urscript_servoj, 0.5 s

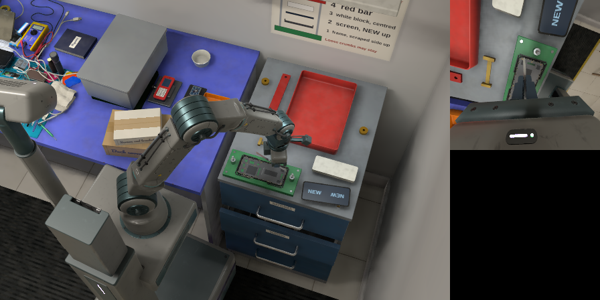R joints 56 26 17 113 -11 42 -151, 394 -310 84, 0 0 -100, -89 -46 0, 4. Torso joints 427. Base. Camera -461 -603 1689, 44 25 -86, 43 -90 -4
servoj([0.9858, 0.4608, 0.2916, 1.9792, -0.1965, 0.7280, -2.6301])
rq_move(245)
set_torso([0.427])
set_base([0.000, 0.000, 0.0000])

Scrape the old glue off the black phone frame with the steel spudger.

servoj([0.9602, 0.4607, 0.2607, 1.9796, -0.1713, 0.7163, -2.5145])
rq_move(254)
set_base([0.000, 0.000, 0.0002])
